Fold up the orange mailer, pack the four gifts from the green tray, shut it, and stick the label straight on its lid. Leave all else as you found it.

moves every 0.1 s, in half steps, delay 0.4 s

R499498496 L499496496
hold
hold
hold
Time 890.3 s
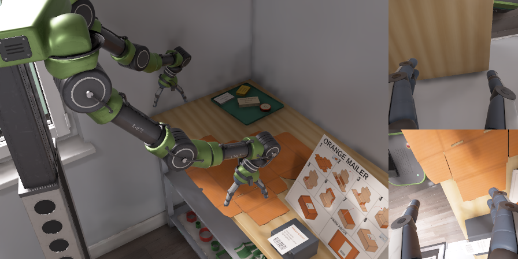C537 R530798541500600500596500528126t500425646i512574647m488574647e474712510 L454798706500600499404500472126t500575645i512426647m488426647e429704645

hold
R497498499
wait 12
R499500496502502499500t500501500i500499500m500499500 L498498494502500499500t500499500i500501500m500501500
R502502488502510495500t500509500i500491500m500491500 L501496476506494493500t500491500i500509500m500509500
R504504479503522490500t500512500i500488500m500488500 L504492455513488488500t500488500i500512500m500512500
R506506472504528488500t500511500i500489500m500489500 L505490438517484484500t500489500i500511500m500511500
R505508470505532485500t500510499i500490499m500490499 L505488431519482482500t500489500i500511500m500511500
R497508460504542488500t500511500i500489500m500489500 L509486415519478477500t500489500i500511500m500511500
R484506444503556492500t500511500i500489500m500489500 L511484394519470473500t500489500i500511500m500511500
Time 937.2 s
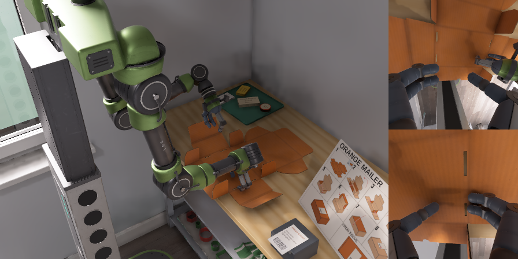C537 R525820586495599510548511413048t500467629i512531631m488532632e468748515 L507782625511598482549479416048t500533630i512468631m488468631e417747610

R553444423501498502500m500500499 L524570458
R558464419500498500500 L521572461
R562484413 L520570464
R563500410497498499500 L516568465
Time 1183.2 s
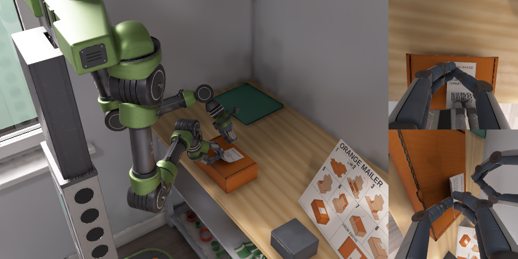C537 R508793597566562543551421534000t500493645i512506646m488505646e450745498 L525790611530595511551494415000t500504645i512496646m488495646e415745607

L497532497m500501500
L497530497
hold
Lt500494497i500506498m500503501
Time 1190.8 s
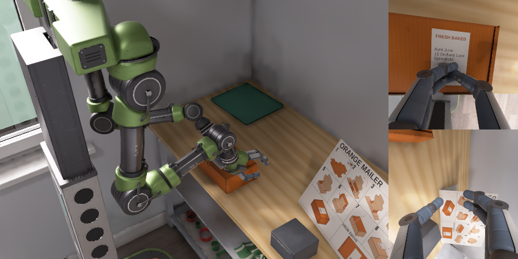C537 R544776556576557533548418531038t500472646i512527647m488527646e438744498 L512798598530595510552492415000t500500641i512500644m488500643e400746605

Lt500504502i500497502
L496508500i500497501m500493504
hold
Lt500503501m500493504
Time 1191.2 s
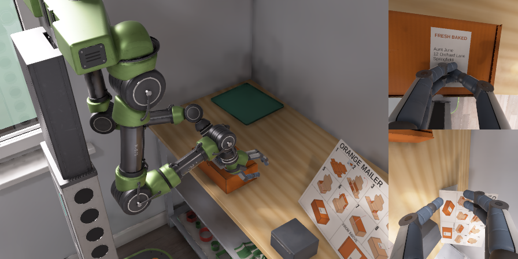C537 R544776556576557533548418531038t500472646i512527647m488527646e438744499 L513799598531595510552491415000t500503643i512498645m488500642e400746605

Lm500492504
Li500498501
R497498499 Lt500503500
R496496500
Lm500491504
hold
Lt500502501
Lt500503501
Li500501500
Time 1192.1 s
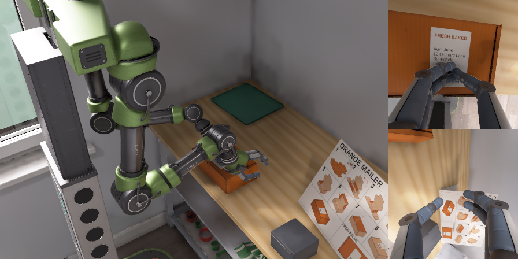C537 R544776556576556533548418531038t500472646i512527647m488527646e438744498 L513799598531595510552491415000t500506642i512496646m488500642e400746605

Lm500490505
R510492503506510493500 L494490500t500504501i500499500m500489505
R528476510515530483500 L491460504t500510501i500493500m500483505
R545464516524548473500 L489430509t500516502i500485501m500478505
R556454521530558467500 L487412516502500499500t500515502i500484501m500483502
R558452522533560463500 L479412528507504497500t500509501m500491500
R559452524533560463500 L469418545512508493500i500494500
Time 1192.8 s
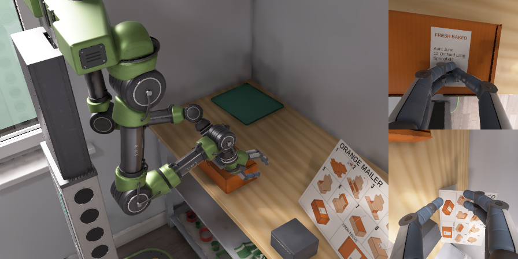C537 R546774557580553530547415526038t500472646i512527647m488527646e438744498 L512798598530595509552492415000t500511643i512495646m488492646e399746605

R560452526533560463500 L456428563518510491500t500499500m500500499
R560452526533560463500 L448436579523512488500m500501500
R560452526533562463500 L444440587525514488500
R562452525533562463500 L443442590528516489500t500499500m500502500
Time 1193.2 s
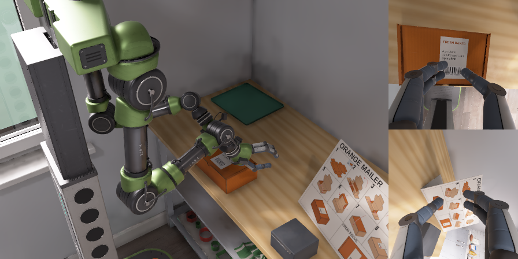C537 R556766560594532506532405496038t500472646i512527647m488527646e444745500 L509783602533594512550493414029t500525645i512480647m488477647e397746604

R564450524534562462500 L443442590528516489500t500499500i500501500
R564450524533560463500 L443444590530516488500
R564450524533560463500 L443444590529514486500
R565450523533560463500 L441444590529514486500m500501500
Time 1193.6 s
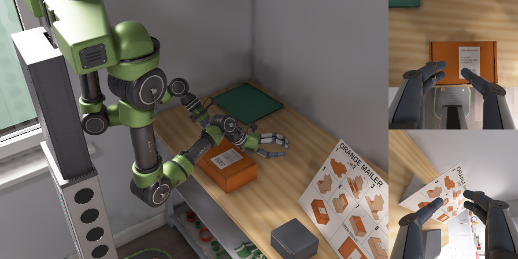C537 R567758563596513476506404471038t500472646i512527647m488527646e456746510 L500772617541589521543502410027t500523645i512479647m488478647e389745602

R565448521533562463500 L441442590527514487500t500499501
R567448521533562463500 L441444590528514489500
R567448521533560463500 L443444590530516488500t500499500
R568448520533560463500 L443444590530516488500
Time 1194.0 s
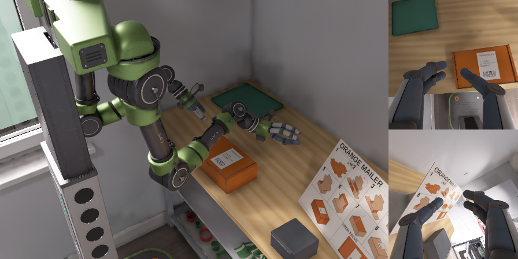C537 R578749567583501444472414458038t500472646i512527647m488527646e470743526 L491763632550581531535514407026t500522645i512480647m488479647e383744597

R567450521533558465500 L453454575524512490500
R564450520532556466500 L470470544515506494500
R554456515527550472500 L486486519
R533470508519532482500
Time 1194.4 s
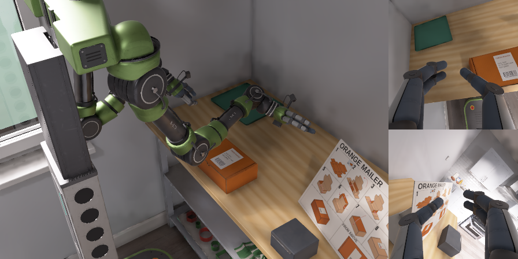C537 R590741570557498418440431459038t500472646i512527647m488527646e488732545 L482753648559571538528526408024t500521645i512480647m488480647e384744591

R513484501
R501496497505504496500
hold
R499498496
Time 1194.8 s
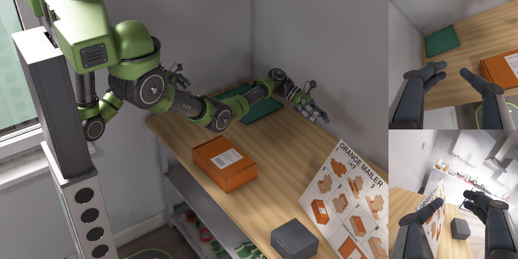C537 R599734573531504405419449471038t500472646i512527647m488527646e506711560 L479749654562567541526531409024t500521645i512480647m488480647e386744590

hold
hold
L500500500
R499498496 L501500497
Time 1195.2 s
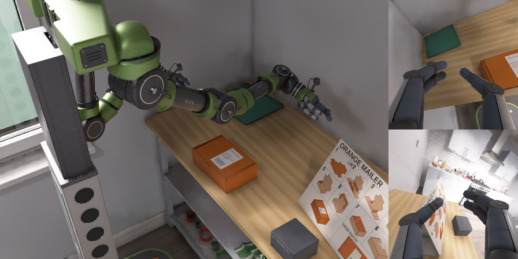C537 R599733573529506405417451472038t500472646i512527647m488527646e507709561 L478749654562567541526531409024t500521645i512480647m488480647e386744590

R498498494
hold
hold
hold
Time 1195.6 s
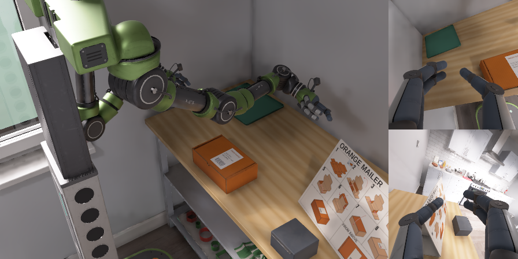C537 R599733573530506405417451471038t500472646i512527647m488527646e507709561 L479749654562567541526531409024t500521645i512480647m488480647e386744590

R497500499 L499500498
R497506499e503502503 L499506498e503508503
R497516499e503512503 L499516498e503518503
R499528496e503528501 L497530499e503532503
R499542496e503538501 L497542499e503544501
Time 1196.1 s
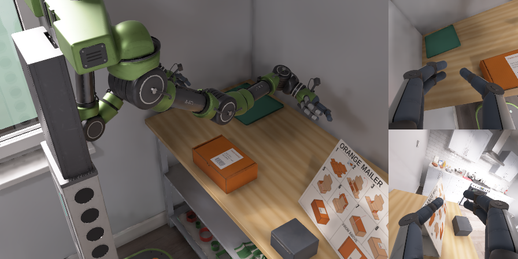C537 R599733572530506405418451471038t500472646i512527647m488527646e507710560 L479749654562567541526531409024t500521645i512480647m488480647e386744590

R499554496e503544503 L497554499e500550500
R497562499e504544505 L499562498e499552498
R497558499e503546503 L499560498e500552500
R497554499e503548503 L499554498e501552502
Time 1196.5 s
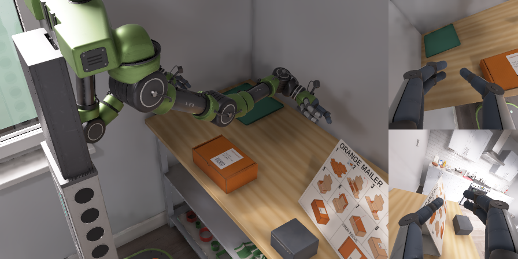C537 R599738572530506405417451471038t500472646i512527647m488527646e507714561 L479754654562567541526531409024t500521645i512480647m488480647e386748590

R499550496e503548501 L499550498e503554501
R499552496e503548501 L499550498e503554501
R499550496e503548501 L499550498e503554503
R497550497e503548501 L497550499e503554501
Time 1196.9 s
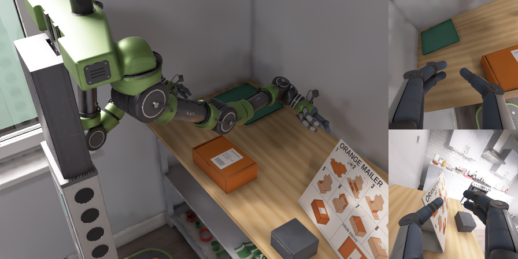C537 R599748573530506405417451472038t500472646i512527647m488527646e507722561 L479764654562567541526531409024t500521645i512480647m488480647e386757590

R497548499e503548501 L497548499e503552503
R497550499e503548503 L497550499e503552501
R499550498e503548503 L499552498e501554502
R499552496e503548501 L499552498e501554502
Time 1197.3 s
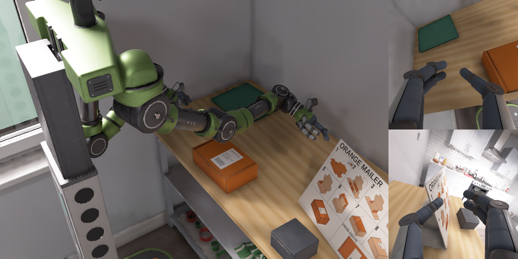C537 R599757572529506405417451472038t500472646i512527647m488527646e507731561 L479773654562567541526531409024t500521645i512480647m488480647e386766590

R499548496e503548501 L499548498e503554503
R497550497e503548501 L499550498e503552501
R497548499e503548501 L499548498e503552503
R497548499e503548501 L499550498e503552503
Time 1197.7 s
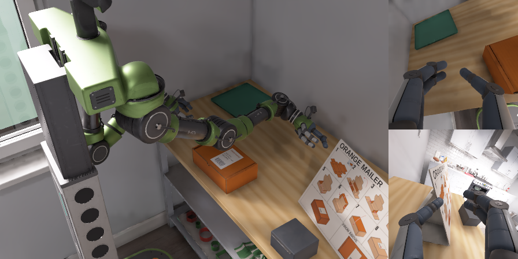C537 R599766573530506405418451472038t500472646i512527647m488527646e507740561 L479782654562567541526531409024t500521645i512480647m488480647e386775589

R499548498e503548501 L497548499e503554503
R499550498e503548501 L497550499e503554501
R499548496e503550501 L497546499e503554503
R497538497e500552500 L499540498e507554506
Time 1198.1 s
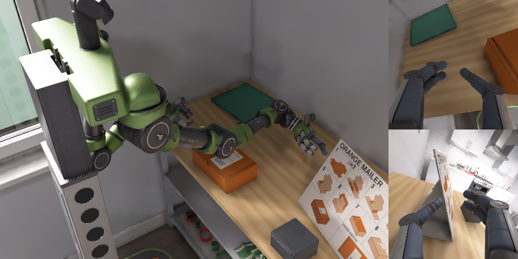C537 R599775573530506405418451472038t500472646i512527647m488527646e507749561 L479791654562567541526531409024t500521645i512480647m488480647e386783590

R497526497e500540500 L499526498e507542506
L499514498
hold
hold
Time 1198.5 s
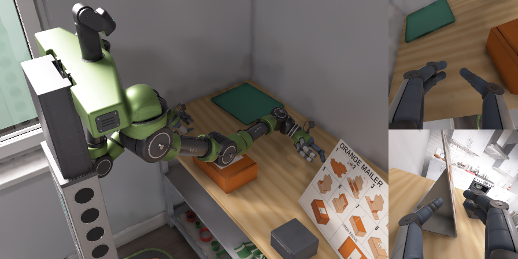C537 R599783572530506405418451472038t500472646i512527647m488527646e507758561 L479799654562567541526531409024t500521645i512480647m488480647e386792590

R500500496t500502500i500499500
R505500481t500506500i500495500m500495500
R510500466
R514500454t500506500i500495500
R514500449t500506500i500495500m500495500
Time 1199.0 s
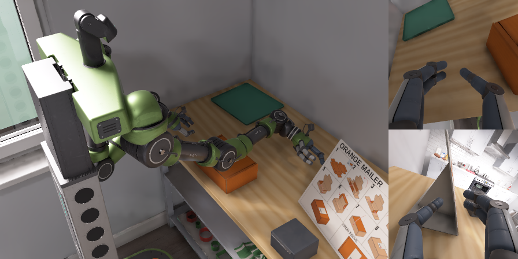C537 R599785572530506405418451471038t500472646i512527647m488527646e507761560 L479800654562567541526531409024t500521645i512480647m488480647e386795590

R514500449501500502500t500506500i500495500m500496500
R515500451t500506500i500495500m500495500
R510498466t500506500i500495500m500495500
R504498479t500506500i500495500m500496500
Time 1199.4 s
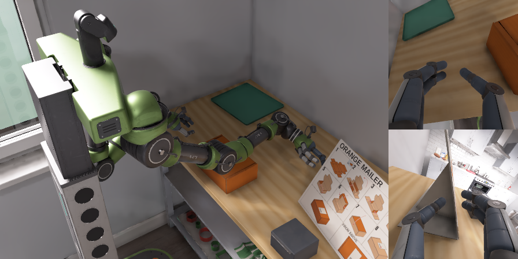C537 R601785567529506405418451472027t500479646i512522646m488522646e507765556 L479800654562567541526531409024t500521645i512480647m488480647e386795590

Rt500506500i500495500m500495500
Rt500506500i500495500m500495500
Rt500506500i500495500
Ri500495500m500495500
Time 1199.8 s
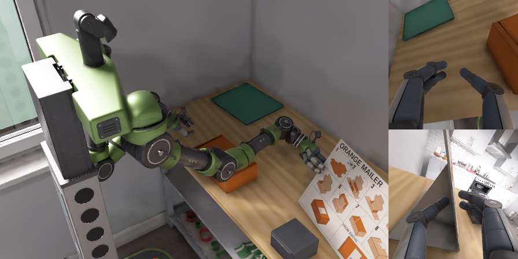C537 R604785560529506405418451471014t500486646i512517647m488517646e506768552 L479800654562567541526531409024t500521645i512480647m488480647e386795590

Rt500500499i500495500m500495500
Ri500499500m500495500
Rt500504498i500498499m500499499
Rt500510496i500495498m500497498
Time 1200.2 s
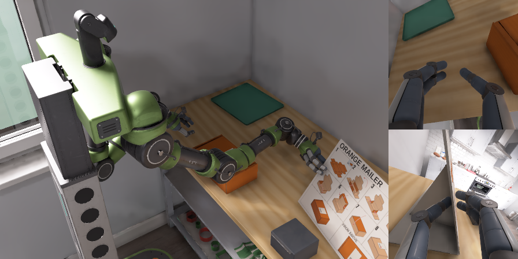C537 R604785560529506405418450471003t500492646i512511647m488512646e506768552 L479801654562567541526531409024t500521645i512480647m488480647e386795590

Rt500515494i500492496m500494496
Rt500514494i500490496m500491496
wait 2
Ri500489495
hold
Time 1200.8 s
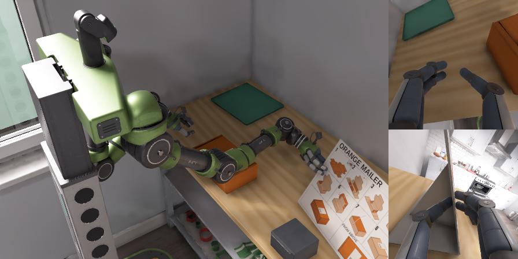C537 R604785560529506405418451471000t500495645i512510647m488510646e506768552 L479800654562567541526531409024t500521645i512480647m488480647e386795590

R498496501
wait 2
R490498502
R483498507500498500500
R474498510500496500500
R467498515500494500500
R464498517500492500500
R462498518500492500500
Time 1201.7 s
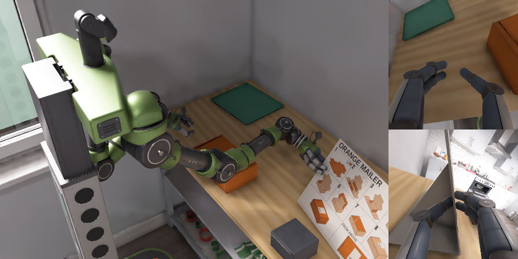C537 R603785560530506405418451471000t500495645i512509646m488510646e506768552 L479801654562567541526531409024t500521645i512480647m488480647e386795590

R462498518500492500500
R462498518499494498500
R467498515500494500500
R475496512
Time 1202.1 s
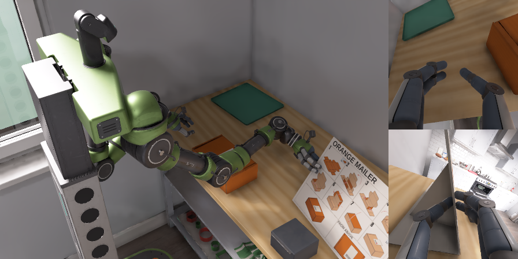C537 R597785563534507406419451468000t500495645i512509646m488510646e500773551 L479801654562567541526531409024t500521645i512480647m488480647e386795590

R485498506500498500500
hold
R496498500
hold
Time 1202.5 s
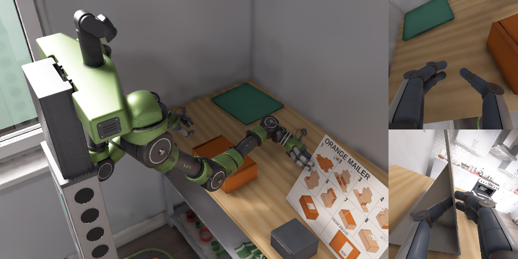C537 R592785566537507407421451465000t500495645i512509646m488510646e496776550 L479801654562567541526531409024t500521645i512480647m488480647e386795590

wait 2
Rt500506498i500494498m500495498
Rt500499500i500499500m500499500
R498498501t500499500i500502500m500502500
Rt500498500i500503500m500503500
Rt500497500i500504500m500504500
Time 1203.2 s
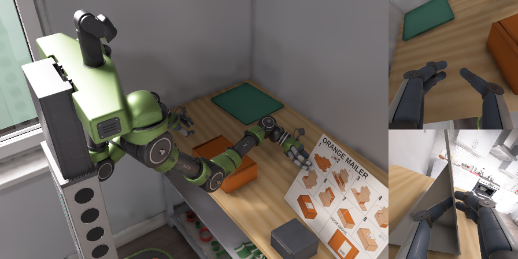C537 R591785567537506407420451465000t500493646i512510647m488510646e495776550 L479801654562567541526531409024t500521645i512480647m488480647e386795590

Rt500490499i500508500m500508500
Rt500481499i500515500m500516500
Rt500479500i500517500m500518500
Rt500485500i500512500m500512500
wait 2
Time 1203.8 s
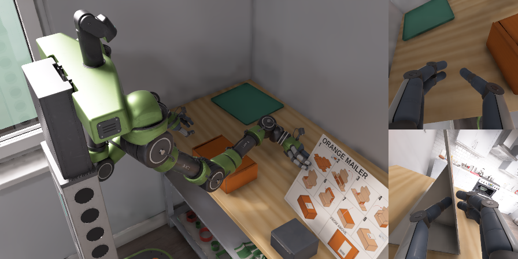C537 R591784567537506407420451465017t500484645i512518647m488518646e495776551 L479801654562567541526531409024t500521645i512480647m488480647e386795590

Ri500501500
hold
hold
hold
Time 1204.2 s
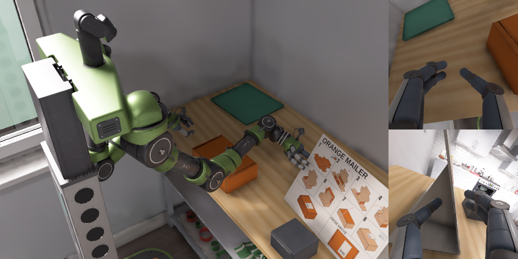C537 R591785567537506407420451465044t500469645i512530647m488530646e495776551 L479801654562567541526531409024t500521645i512480647m488480647e386795590

R498500501
hold
R496498501
R493498509
R486498525
R480498541
R476498548
R474496547
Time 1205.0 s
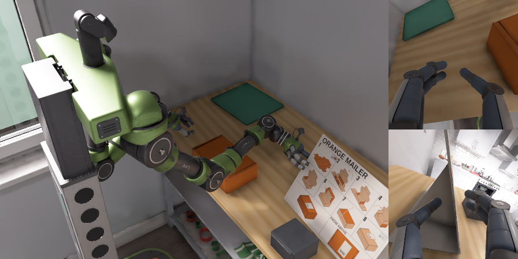C537 R591785567537506407420451465044t500469645i512530647m488530646e495776551 L479801654562567541526531409024t500521645i512480647m488480647e386795590

R474488543
R469470530
R460446514500500500500
R454424499
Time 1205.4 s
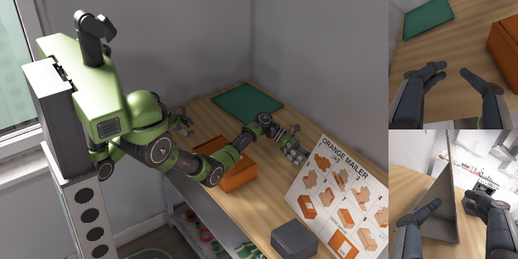C537 R587785575537506407421451465044t500469645i512530647m488530646e495773555 L479801654562567541526531409024t500521645i512480647m488480647e386795590

R449414492
R450408488
R450408488
R450408488
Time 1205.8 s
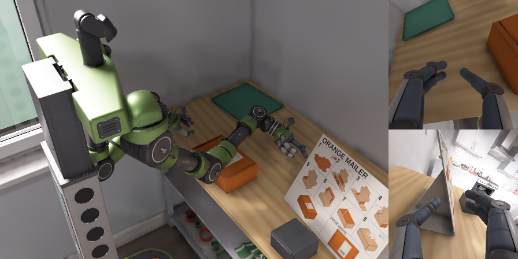C537 R581777579538506408421451464044t500469645i512530647m488530646e493774557 L479801654562567541526531409024t500521645i512480647m488480647e386795590

R450408488
R459424489
R475452491
hold
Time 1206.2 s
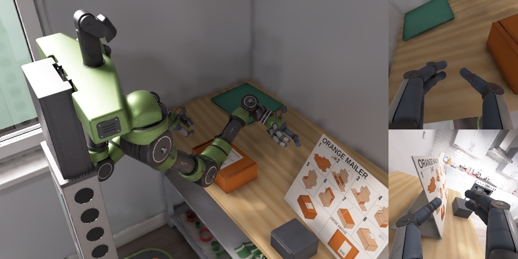C537 R573762577538507408421451464044t500469645i512530647m488530646e489776556 L479801654562567541526531409024t500521645i512480647m488480647e386795590

hold
hold
hold
hold
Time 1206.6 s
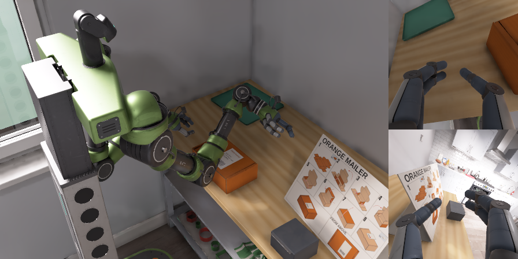C537 R568752576538506408421451464044t500469645i512530647m488530646e488776557 L479801654562567541526531409024t500521645i512480647m488480647e386795590

R497498499
R497492499 L499492498
R499482498e501484502 L499482498e501484502
R499470498e500468500 L499468498e500470500
R499456496e500454500 L499454498e500454500
R499444496e501448502 L499444498e503450501
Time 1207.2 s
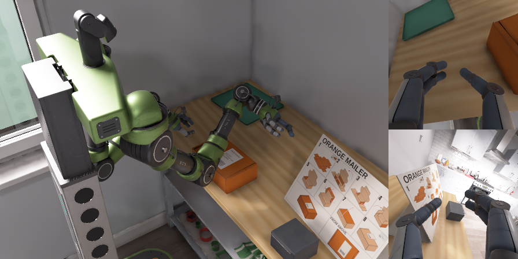C537 R568752576537506407421451465044t500469645i512530647m488530646e488776557 L479801654562567541526531409024t500521645i512480647m488480647e386795590

R499436496e503444503 L499436498e504448505
R499434498e503442503 L499436498e504448505
R499440498e503444503 L499440498e503448503
R499446498e501446502 L499446498e501448502
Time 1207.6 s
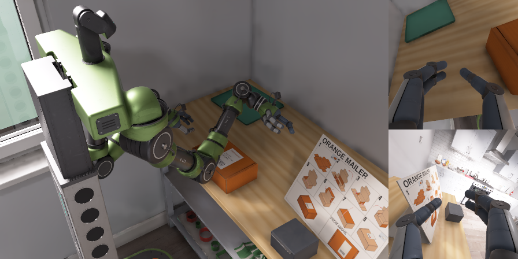C537 R568746576537506407421451465044t500469645i512530647m488530646e488770557 L479795654562567541526531409024t500521645i512480647m488480647e387789591

R499448496e500448500 L499446498e501448502
R497446497e500446500 L499446498e501448502
R497444497e500446500 L497444499e503448501
R497448499e500446500 L497446499e500448500
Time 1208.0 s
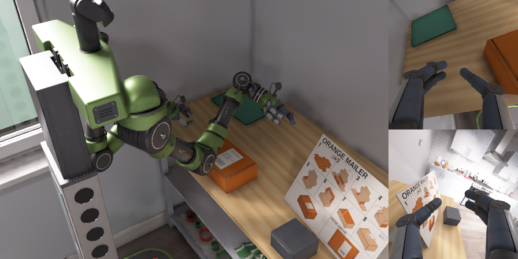C537 R568736576538506408421451465044t500469645i512530647m488530646e488760558 L479785654562567541526531409024t500521645i512480647m488480647e387780591

R499448498e500446500 L499446498e500448500
R499448498e500446500 L499446498e500446500
R499444498e503444501 L499444498e501446502
R499444496e503444501 L499444498e501446502
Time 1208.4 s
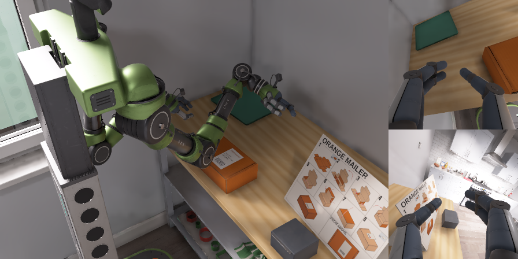C537 R568727576537506407421451465044t500469645i512530647m488530646e488751558 L479776654562567541526531409024t500521645i512480647m488480647e387771591

R499444496e501446502 L499444496e501446502
R499446496e500446500 L499446496e500448500
R499448498e500446500 L499448498e500448500
R499452498e500448500 L499452498e499446498
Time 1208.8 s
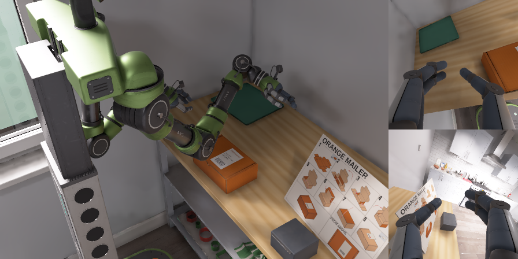C537 R568718576537506407421451465044t500469645i512530647m488530646e488742558 L479766654562567541526531409024t500521645i512480647m488480647e387762591

R499460498e499450496 L499460498e496446495
R499472496e499464498 L497472499e497460497
R499484496
hold
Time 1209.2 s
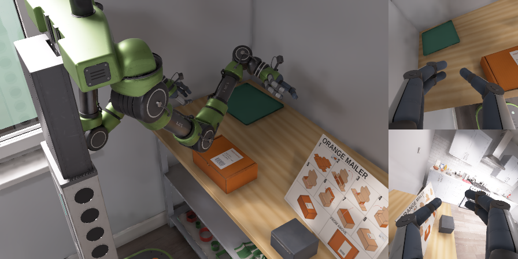C537 R568709576537506407421451465044t500469645i512530647m488530646e488733558 L479757654562567541526531409024t500521645i512480647m488480647e387753591

L499496496
hold
hold
hold
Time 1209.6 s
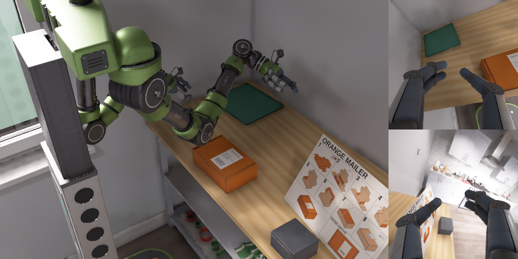C537 R568705576537506407421451465044t500469645i512530647m488530646e488729557 L479753654562567541526531409024t500521645i512480647m488480647e386748590

hold
L499498498
hold
hold
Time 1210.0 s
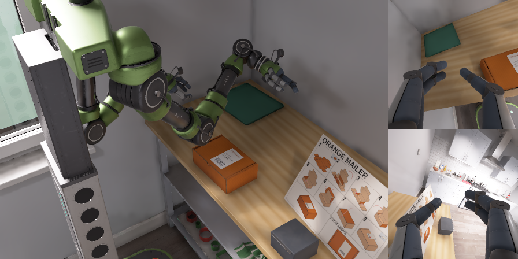C537 R568705576537506407421451465044t500469645i512530647m488530646e488729557 L479753654562567541526531409024t500521645i512480647m488480647e386748590

hold
hold
hold
hold
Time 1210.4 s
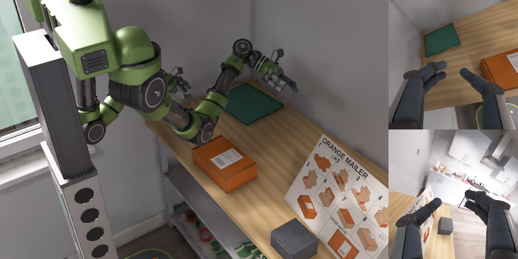C537 R568705576537506407421451465044t500469645i512530647m488530646e488729557 L479753654562567541526531409024t500521645i512480647m488480647e386748590

hold
hold
hold
hold
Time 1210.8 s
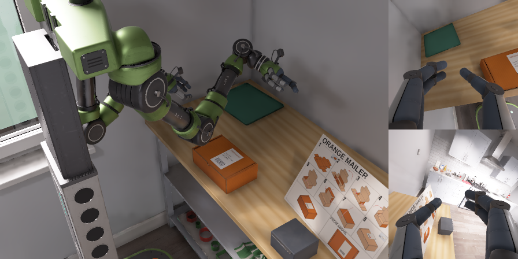C537 R568705576537506407421451465044t500469645i512530647m488530646e488729557 L479753654562567541526531409024t500521645i512480647m488480647e386748590

done
